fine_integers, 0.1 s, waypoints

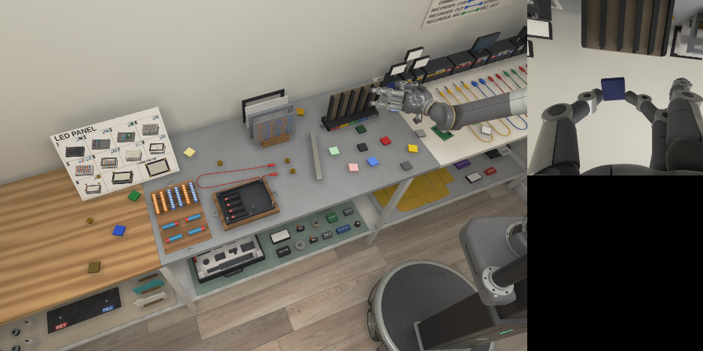R 712 315 307, 85 45 -27, -47 88 -2, 35, tips 0 -32 176, 30 104 173, 0 27 178, -30 104 173. Base. Camera -352 884 1334, 54 -2 -84, -4 -100 0
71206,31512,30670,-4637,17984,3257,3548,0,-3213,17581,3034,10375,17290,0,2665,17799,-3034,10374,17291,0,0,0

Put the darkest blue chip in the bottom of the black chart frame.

73371,32320,29294,-4045,17188,3081,2106,0,-2712,17447,3034,11002,16825,0,1993,17580,-3034,11002,16824,-2,0,1
